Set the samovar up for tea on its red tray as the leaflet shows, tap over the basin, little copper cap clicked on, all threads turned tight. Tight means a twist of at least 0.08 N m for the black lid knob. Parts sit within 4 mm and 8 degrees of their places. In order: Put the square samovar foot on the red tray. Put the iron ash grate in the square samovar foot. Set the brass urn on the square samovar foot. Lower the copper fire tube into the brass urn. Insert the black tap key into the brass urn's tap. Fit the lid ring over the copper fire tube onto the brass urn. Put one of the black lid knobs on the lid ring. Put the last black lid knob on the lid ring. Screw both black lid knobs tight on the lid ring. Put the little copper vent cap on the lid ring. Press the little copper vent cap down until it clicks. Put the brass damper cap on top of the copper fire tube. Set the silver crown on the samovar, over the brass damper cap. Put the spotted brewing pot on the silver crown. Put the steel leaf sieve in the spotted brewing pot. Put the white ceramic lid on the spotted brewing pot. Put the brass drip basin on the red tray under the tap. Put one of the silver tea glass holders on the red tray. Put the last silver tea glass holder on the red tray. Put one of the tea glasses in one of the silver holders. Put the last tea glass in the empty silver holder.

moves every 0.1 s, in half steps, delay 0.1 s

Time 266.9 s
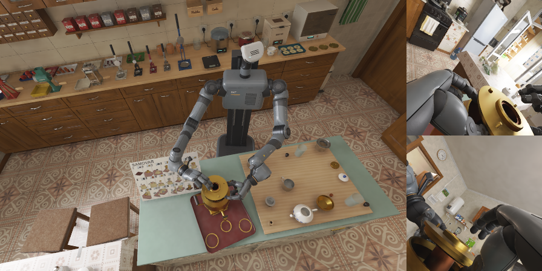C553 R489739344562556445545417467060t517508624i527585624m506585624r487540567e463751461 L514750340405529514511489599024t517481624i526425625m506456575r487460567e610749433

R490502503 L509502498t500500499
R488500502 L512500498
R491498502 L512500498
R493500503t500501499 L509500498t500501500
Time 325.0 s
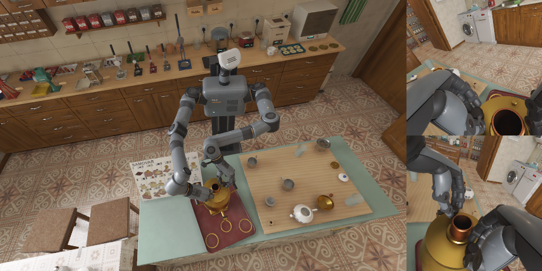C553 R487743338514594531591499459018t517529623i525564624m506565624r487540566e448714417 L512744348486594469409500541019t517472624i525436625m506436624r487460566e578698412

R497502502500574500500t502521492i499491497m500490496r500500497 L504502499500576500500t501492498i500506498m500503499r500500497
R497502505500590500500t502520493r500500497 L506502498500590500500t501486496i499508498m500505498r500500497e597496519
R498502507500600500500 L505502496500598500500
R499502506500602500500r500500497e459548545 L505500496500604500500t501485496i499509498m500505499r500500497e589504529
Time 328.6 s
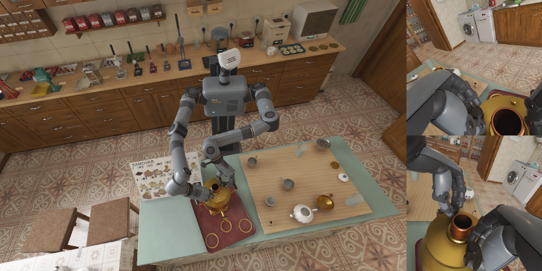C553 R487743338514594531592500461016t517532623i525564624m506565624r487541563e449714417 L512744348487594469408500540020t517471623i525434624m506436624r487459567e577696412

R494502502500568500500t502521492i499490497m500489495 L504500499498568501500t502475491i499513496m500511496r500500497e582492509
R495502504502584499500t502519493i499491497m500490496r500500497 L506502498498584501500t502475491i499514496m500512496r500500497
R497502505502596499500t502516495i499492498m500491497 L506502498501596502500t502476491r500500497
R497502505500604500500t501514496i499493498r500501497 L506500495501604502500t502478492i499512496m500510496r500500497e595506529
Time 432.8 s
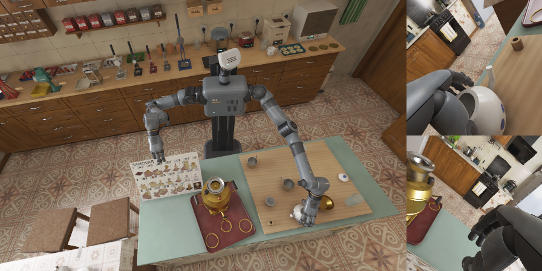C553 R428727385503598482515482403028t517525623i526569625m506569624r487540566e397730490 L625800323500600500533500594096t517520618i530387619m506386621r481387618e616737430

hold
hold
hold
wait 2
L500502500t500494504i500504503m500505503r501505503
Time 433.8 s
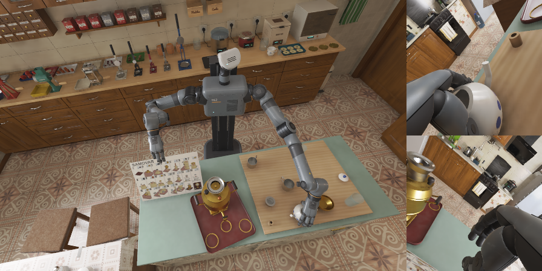C553 R428727385503598482515482403028t517525623i526569625m506569624r487540566e397730490 L625804323500600500533500594096t517518620i530387620m506391624r482392621e613738428

Lt500508496i500504502m500501500r500503500
Lt500491504i499510504m500503501r500501500
Lt500474509i499519506m500508501
Lt500463509i498524505m500512501r500501500
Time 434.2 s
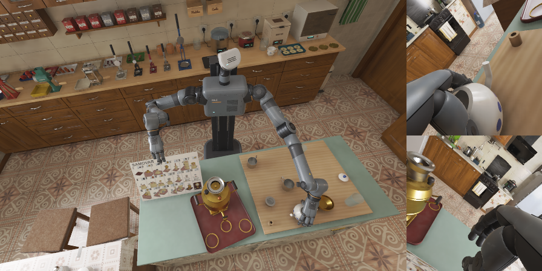C553 R428727385503598482515482403028t517525623i526569625m506569624r487540566e397730490 L625804322500600500533500594096t517522618i529393622m506395625r482397621e613738428

Li499521504
Lt501465504i498525505m500516500r500505500
Lm500517500r501506500
L500498500t502470503i498526505m500518500
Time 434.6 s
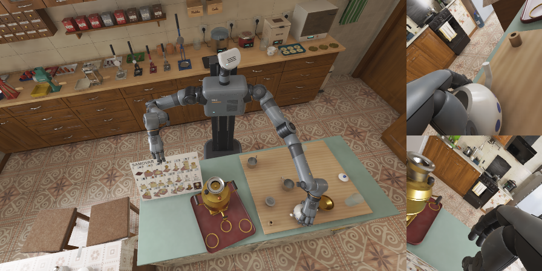C553 R428727385503598482515482403028t517525623i526569625m506569624r487540566e397730491 L625804323500600500533500594096t516512621i529393623m506396625r483400621e613738428

L500492500i498527506m500519500r500507501
L500468500
L494440499
L467418506
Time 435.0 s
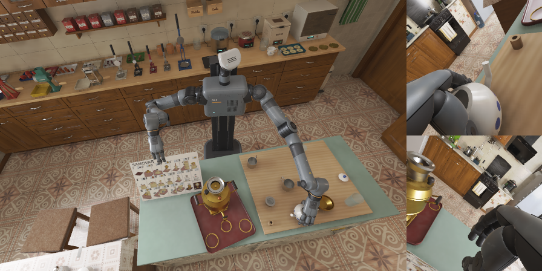C553 R428727384503598482515482403028t517525623i526569625m506569624r487540566e397730490 L625800322500600501533499594096t518510622i530389621m506394624r483400621e615738430

L435406511500498500500e547494537
L410410516500496500500e538492528
L394418518500496500500t499474502i497532508m500521501r500506501e524492517
L388422517500496503500
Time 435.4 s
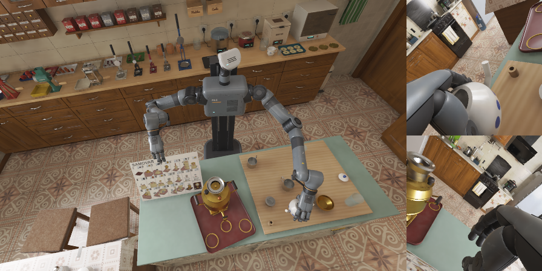C553 R428727385503598482515482403028t517525623i526569625m506569624r487540566e397730490 L610781325500600500531500595096t518511622i530388621m506393624r483399621e624737436

L390424519501496502500
L390422519500496500500
L390422519t498475502i497536509
L391422518501498502500
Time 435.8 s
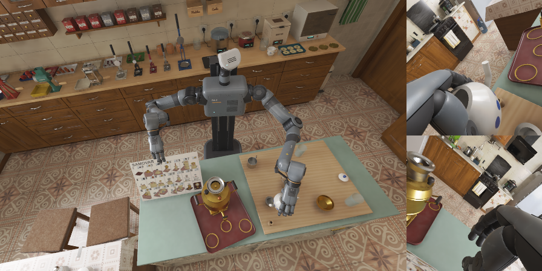C553 R428727384503598482515482403028t517525623i526569625m506569624r487540566e397730490 L586765329500600500528500596096t518511622i530385620m506393624r483399621e624735435

L391424518501496502500
L390424519500496500500
L390424519500496500500t498476502i497536508
L391422518
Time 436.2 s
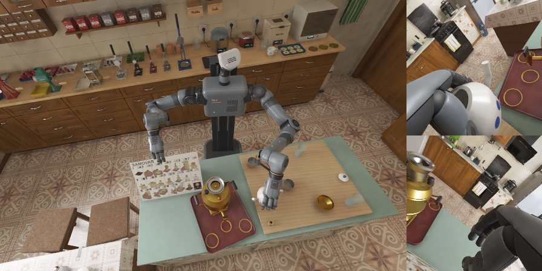C553 R428727384503598482515482403028t517525623i526569625m506569624r487540566e397730490 L562749333500600500525500597096t517511622i530386620m506393624r483399621e617732428

L391422518500498500500e445462460
L391424520500496500500e438458460
L391424520t498477502i497535508m500522501e430458464
L393424519498496501500e424454466
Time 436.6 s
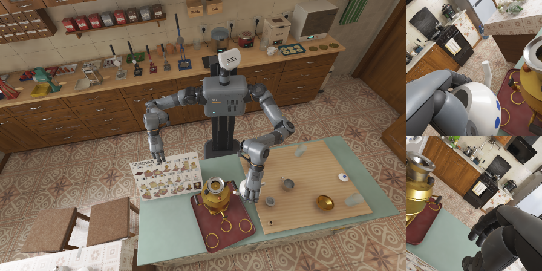C553 R428727384503598482515482403028t517525623i526569625m506569624r487540566e397730490 L538732337500600501523499597096t517511622i530388621m506393624r483399621e604724419

L393424519498496501500e421448471
L391424520500496500500t498478502i497538508
L393432519
L398470517500498500500
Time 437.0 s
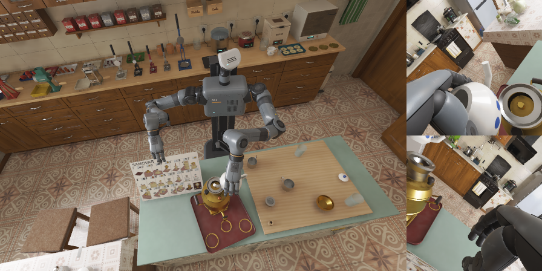C553 R428727384503598482515482403028t517525623i526569625m506569624r487540566e397730490 L517718340500600500520500598096t517511622i530387620m506393624r483399621e587713413

L413514516498496501500
L449540510
L484548502
L500532500
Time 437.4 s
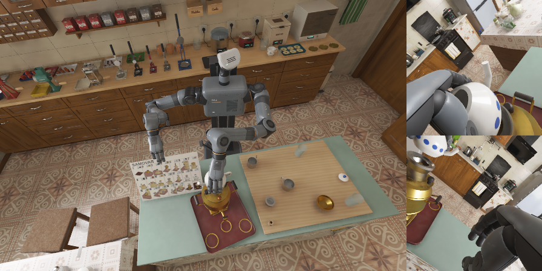C553 R427727385503598482515482403028t517525623i526569625m506569624r487540566e397730490 L499718343500600500518500598096t517511622i530388621m506393624r483399621e573710412

hold
Li496538508m500523501r501507502
hold
hold
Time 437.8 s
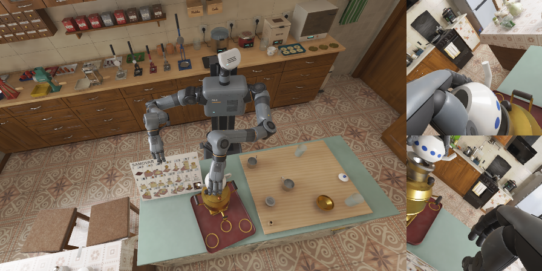C553 R428727385503598482515482403028t517525623i526569625m506569624r487540566e397730490 L499723343500600500518500598096t517511622i530386620m506394625r483399621e574713412

L503498500i496541508m500522500r501505501
L503500500
L500506503502498499500
L498514504500496497500
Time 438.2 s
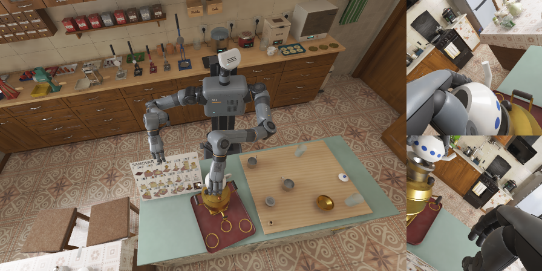C553 R428727384503598482515482403028t517525623i526569625m506569624r487540566e397730490 L499723343500600500518500598096t516512622i530389621m506394625r483399621e574713412

L497516502500496497500
L498514501
L500510503
L500510503
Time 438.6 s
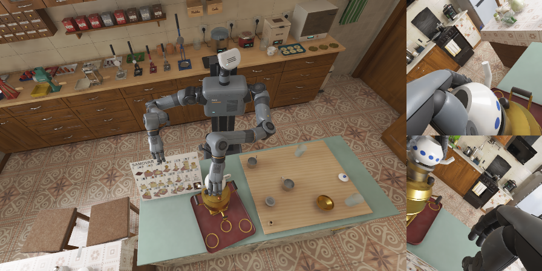C553 R428727384503598482515482403028t517525623i526569625m506569624r487540566e397730490 L499727344501600501515499599096t516512622i530389621m506394625r483399621e573714412

L501510502
L501510502
hold
L500500500t500477502i496539507
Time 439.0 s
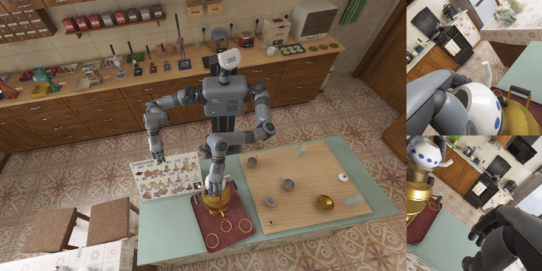C553 R428727385503598482515482403028t517525623i526569625m506569624r487540566e397730490 L499729344501600500515499599096t516512622i530389621m506394625r483399621e574716412

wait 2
L500502500t499482503i497528507m500516501r501503501
Lt499494502i499510504m500506501r500501500
Lt499500500i500501500m500499500r500499500
Lt500499501i500500499r500499500
L500500500t501498501i500500499m500498499r500498500
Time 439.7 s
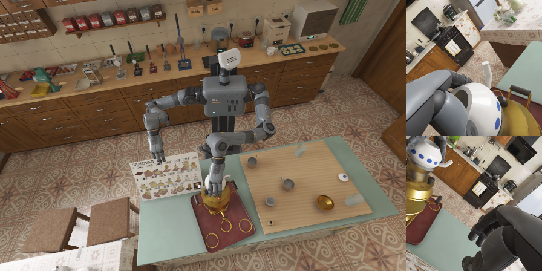C553 R428727385503598482515482403028t517525623i526569625m506569624r487540566e397730490 L499729344501600500516500599096t516516620i530386620m506393625r483399621e574716412

L500498500t501500500i500499499m500498498r500498500
Lt501502499i501495497m500495496r499493498
L500494500t500508495i501492494m500491493r499489495
L500478500t500508495i501495496m500492495r499491496
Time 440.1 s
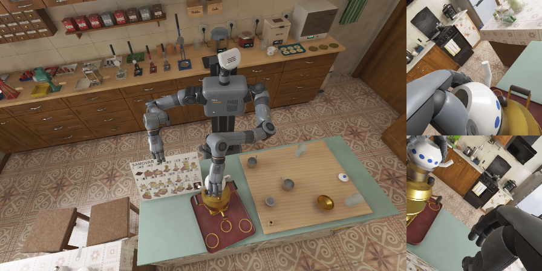C553 R428727385503598482515482403028t517525623i526569625m506569624r487540566e397730490 L499729344501600501516499599096t517516620i530385619m506389622r482395621e574716412

L501462502t500503498i500500499m500497499e495474497
L501446502t500499500i500504503m500502502e492462496
L500438500t500499501i499505504
L500446500i500504503
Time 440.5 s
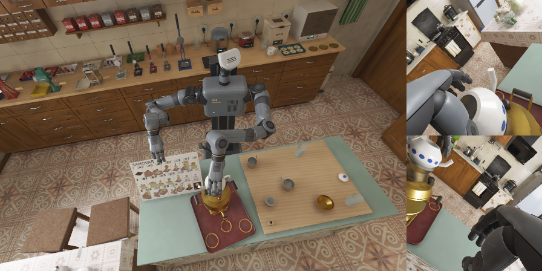C553 R428727385503598482515482403028t517525623i526569625m506569624r487540566e397730490 L499723344501600501516499599096t517522617i531381615m506382618r481386617e573711412

L500460500
L502478499t500499500
hold
L501500502
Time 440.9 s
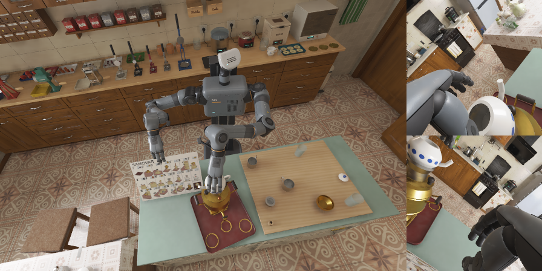C553 R428727385503598482515482403028t517525623i526569625m506569624r487540566e397730490 L499712344501600501515499599096t517521618i530386619m506385620r481386617e570705412

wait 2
Lt500499500i500502501m500501500r500501500
Lt500497502i500504503m500503502r502522503
L500500500t500495503i499506504m500505503r505555492
Lt500494504i499507504m500506504r505569463
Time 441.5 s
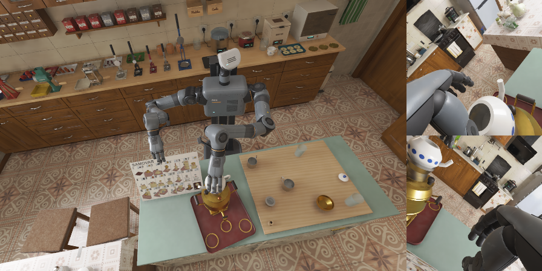C553 R428727385503598482515482403028t517525623i526569625m506569624r487540566e397730490 L499712344501600501515499599096t517519618i530387620m506386620r482391618e570705412

Lt500494503m500505503r503548451
Lt500497502r501520462
hold
Lm500501500r500501494
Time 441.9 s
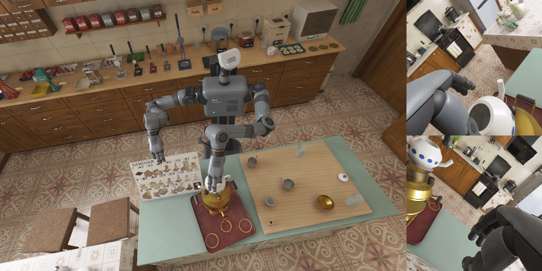C553 R428727385503598482515482403028t517525623i526569625m506569624r487540566e397730490 L499712344501600501515499599096t517514622i529394623m506392624r487458579e570705412

L503496500t500498501i500502501m500503500r500500495
L514482499t499492502i499507501m500509500
L533472499t499489502i499511501m500512500
L567496498t500490501i499511500m500512500
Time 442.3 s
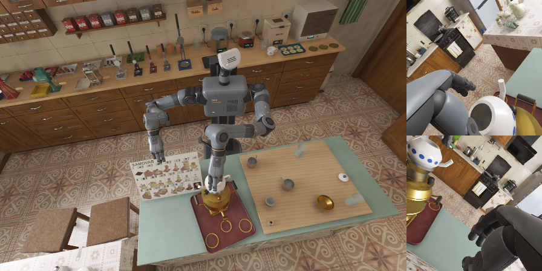C553 R428727385503598482515482403028t517525623i526569625m506569624r487540566e397730490 L500711344501600501515499599096t517511623i529397625m506396624r487459567e571705412

L602528496t500489500i499507499m500510500
L620546494t500497500i500501499m500505500
L623550494t500496500i500503500m500504500e602550519
L622550495t500497500i500502500e602544529
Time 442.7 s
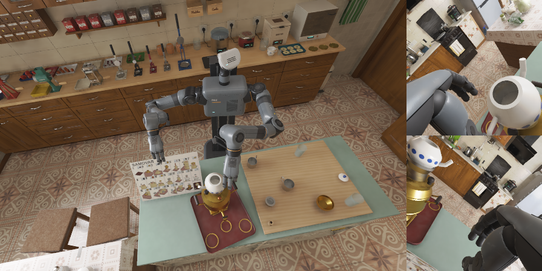C553 R428727385503598482515482403028t517525623i526569625m506569624r487540566e397730490 L519714343501600500516500599073t517498624i528408625m506409624r487460567e587712412

L618550498500500500500t500488500i500506500m500506500r500500498
L617550496t500501500i500499500m500501500r500501500
L620550494t500501500i500500499m500499500r500500501
L620550494i500499500r500500501
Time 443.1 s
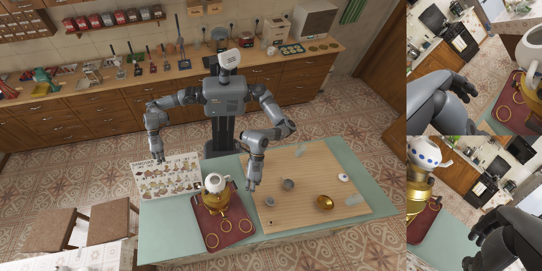C553 R428727385503598482515482403028t517525623i526569625m506569624r487540566e397730490 L545726342500600500516500599062t517492624i527412625m506413624r487460566e607722420

L617554496501502502500
L607568496
L594584496
L573602498e540532550
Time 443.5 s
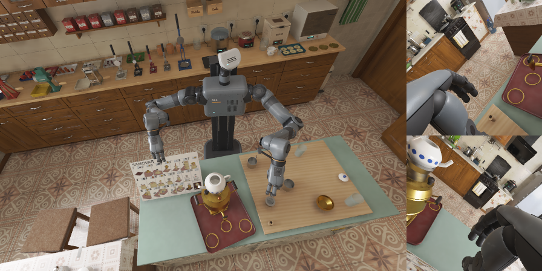C553 R428727385503598482515482403028t517525623i526569625m506569624r487540566e397730490 L570738341499600500517500599068t517495624i527411625m506411624r487460567e622729431

L550616498
L527624499
L510626500
L500626500
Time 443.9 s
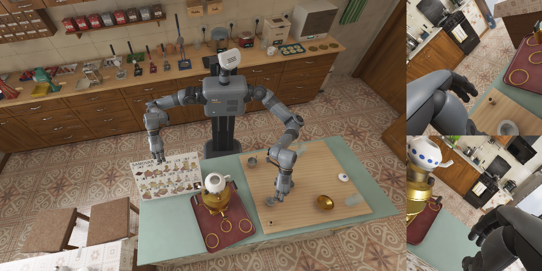C553 R428727385503598482515482403028t517525623i526569625m506569624r487540566e397730490 L582762341499600501517499599068t517495624i527411625m506411624r487460567e628738441

L500618500
L500592500
L500562500
L498530501
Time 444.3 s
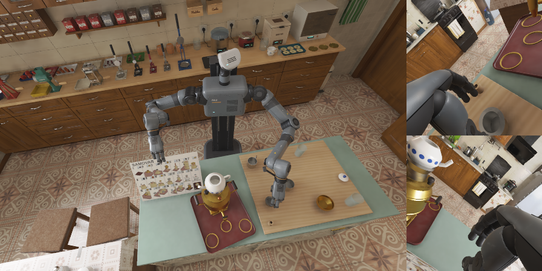C553 R428727385503598482515482403028t517525623i526569625m506569624r487540566e397730490 L582787341500600501517499599068t517495624i527411625m506411624r487460567e626747445

hold
L500500500
hold
hold
hold
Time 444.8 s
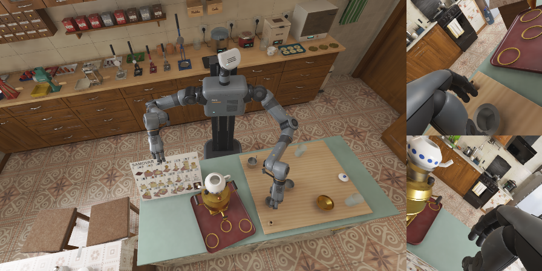C553 R428727385503598482515482403028t517525623i526569625m506569624r487540566e397730490 L582791341500600501517500599068t517495624i527411625m506411624r487460567e625749446

L498524501
L497550502
L497558502
L499548498
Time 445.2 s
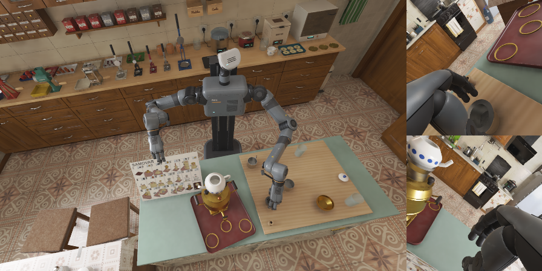C553 R428727385503598482515482403028t517525623i526569625m506569624r487540566e397730490 L582798341500600501517499599068t517495624i527411625m506411624r487460567e624751447

L500528500
hold
L500500500
hold
Lt500498500i500502500m500503500
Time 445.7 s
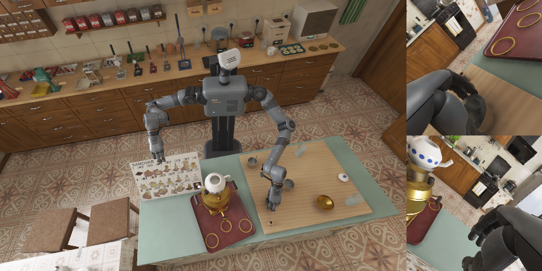C553 R428727385503598482515482403028t517525623i526569625m506569624r487540566e397730490 L582803341500600501517500599068t517495624i527411625m506411624r487460567e623753447

L500502500t500496500i500504500m500505500
L500504500i500504500m500505500
Lt500496500i500504500m500505500
Lt500497500i500504500m500505500
Lt500497500i500504500m500505500
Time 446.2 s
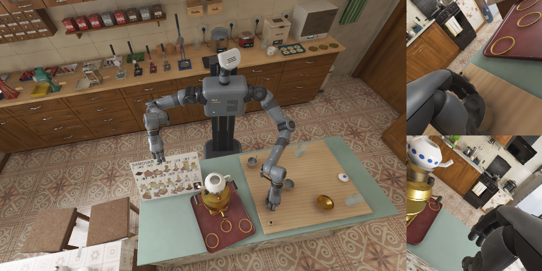C553 R428727385503598482515482403028t517525623i526569625m506569624r487540566e397730490 L582804341500600500517500599059t517492624i527415625m506416624r487460567e623753447

Lt500497500i500505500m500505500
Lt500496500i500505500m500505500
Li500505500m500505500
Lt500496500i500505500m500505500
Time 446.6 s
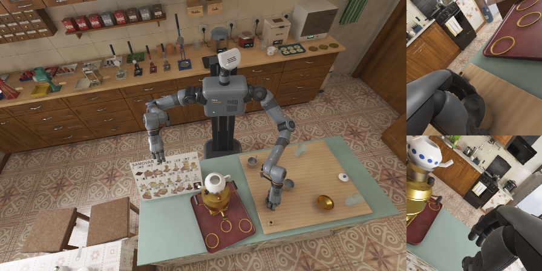C553 R428727385503598482515482403028t517525623i526569625m506569624r487540566e397730490 L582804341500600501517500599050t517488624i526421625m506422625r487460567e623753447

Lt500496500i500505500m500505500
Lt500501500i499505500m500501500
Lt500499500i500501500
Lt500494499i500502499m500502499r500500499
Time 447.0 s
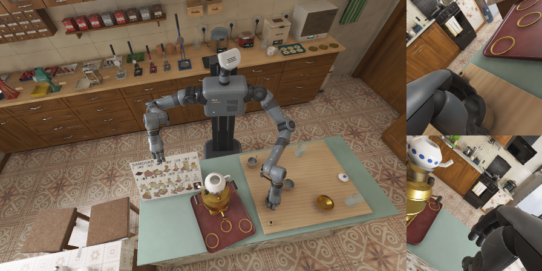C553 R428727385503598482515482403028t517525623i526569625m506569624r487540566e397730490 L582804341500600500517500599043t517486624i526426625m506426625r487460567e623753447

Lt501487498i500504499m500505498r500500497
L500496500t501485498i500506499m500507498
L500490500t501488498r500500497
L500466500t500488499i499508499m500508499r500500497
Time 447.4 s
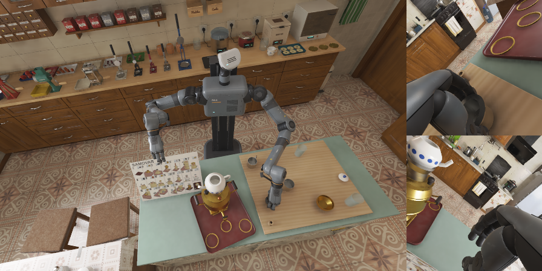C553 R428727385503598482515482403028t517525623i526569625m506569624r487540566e397730490 L582804341500600501517499599040t517483623i526426624m506427624r487460564e623753447

L500438500r500500497e516476495
L500404500r500500497e521464491
L501380502e522456485
L501366502500500500500t501487498m500507498r500499497
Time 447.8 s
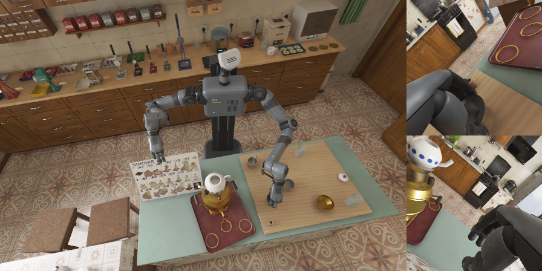C553 R428727385503598482515482403028t517525623i526569625m506569624r487540566e397730490 L582791341500600500516500599040t517484623i526427625m506427625r487460561e626748446

L500362500
L500362500
L497364500r500499498
L487366500500502500500
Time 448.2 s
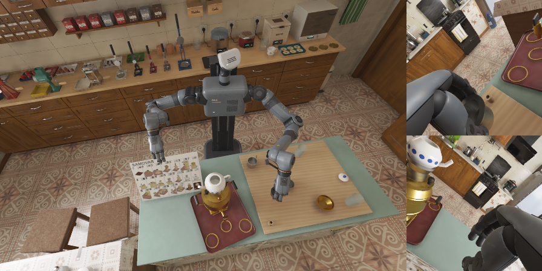C553 R428727385503598482515482403028t517525623i526569625m506569624r487540566e397730490 L582762341500600500516500599040t517483623i526427625m506427625r487459558e628738441

L473370501500504500500
L446380502500510500500
L417396502502514499500
L394418502502518499500
